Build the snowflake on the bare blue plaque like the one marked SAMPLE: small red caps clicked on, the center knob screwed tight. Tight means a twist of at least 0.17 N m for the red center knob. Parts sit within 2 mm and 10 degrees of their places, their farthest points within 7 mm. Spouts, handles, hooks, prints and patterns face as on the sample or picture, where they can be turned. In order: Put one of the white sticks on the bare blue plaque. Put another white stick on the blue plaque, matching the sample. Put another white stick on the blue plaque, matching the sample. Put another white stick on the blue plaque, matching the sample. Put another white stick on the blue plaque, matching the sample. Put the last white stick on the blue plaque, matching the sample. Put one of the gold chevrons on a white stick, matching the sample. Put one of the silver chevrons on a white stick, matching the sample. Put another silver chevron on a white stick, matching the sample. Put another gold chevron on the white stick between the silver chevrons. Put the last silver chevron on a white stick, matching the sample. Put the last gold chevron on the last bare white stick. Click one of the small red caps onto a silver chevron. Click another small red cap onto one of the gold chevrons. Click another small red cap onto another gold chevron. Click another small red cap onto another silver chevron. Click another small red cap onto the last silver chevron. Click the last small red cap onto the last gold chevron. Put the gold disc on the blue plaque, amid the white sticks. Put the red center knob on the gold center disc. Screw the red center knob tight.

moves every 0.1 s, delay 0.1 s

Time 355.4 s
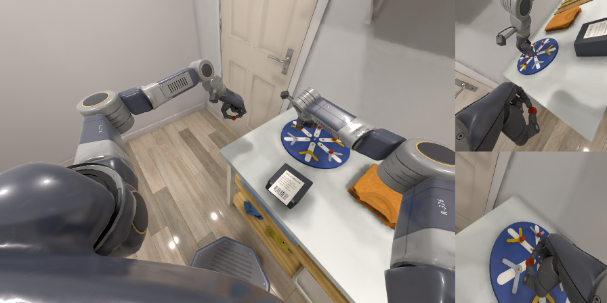C552 R583625380500600500581500559005t518532606i518560608m506546563r490543556l478542551e591563291 L505611384500600500401500483005t518468607i518440608m507455563r490457555l478458551e420563332 E520553

hold
E497500
E479500
E449500
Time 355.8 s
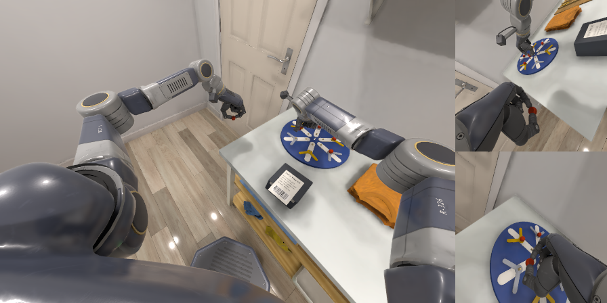C552 R579625382500600500580500561005t518532606i518560608m506546563r490543556l478542551e590563293 L502611384500600500402500481005t518468607i518440608m507455563r490457555l478458551e418563330 E519553

E417500
E399500
E400500
E423500
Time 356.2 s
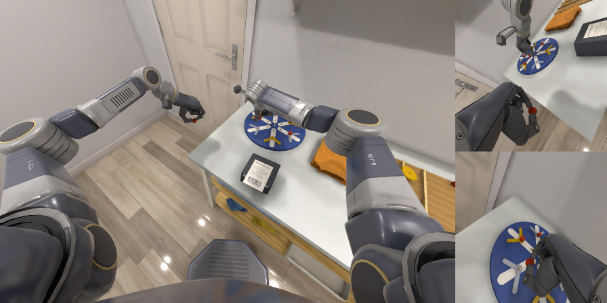C552 R519625402500600500551500586005t518532606i518560608m506546563r490543556l478542551e562563323 L446611375500600500416500446005t518468607i518440608m507455563r490457555l478458551e389563294 E497553

hold
hold
hold
hold
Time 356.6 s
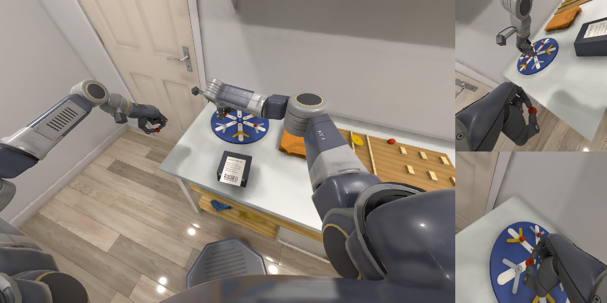C552 R493625403500600500538500593005t518532606i518560608m506546563r490543556l478542551e548563332 L425611366500600500425500434005t518468607i518440608m507455563r490457555l478458551e381563277 E488553

hold
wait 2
R502505499
R503512498
R504520497 Lt499496498
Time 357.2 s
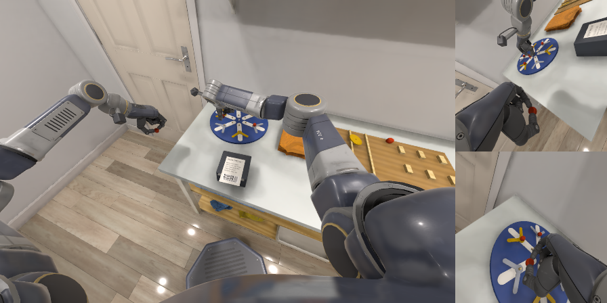C552 R493628403500600500537500593005t518532606i518560608m506546563r490543556l478542551e548565332 L425611366501600500425500434005t518468607i518440608m507455563r490457555l478458551e381563276 E488553

R504524497
R504521498
R502514498t499503498
R501508499
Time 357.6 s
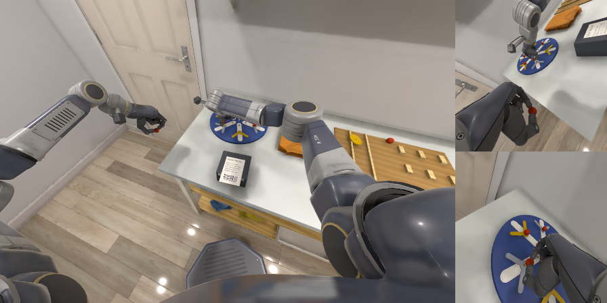C552 R495636402500600500538500593005t518532606i518560608m506546563r490543556l478542551e548570331 L425611366500600500425500434005t517468607i518440608m507455563r490457555l478458551e381563276 E488553

R501505499
R501503499
R501503499
R501502499
